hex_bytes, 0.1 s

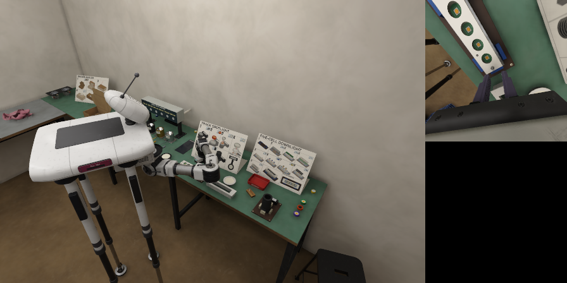R -67 1161 1328, 0 100 -1, 81 0 59, 25. Base. Camera 1247, 0 57 82, 100 0 0

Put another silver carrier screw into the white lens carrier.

70086A7C080F80C67BC50800800800
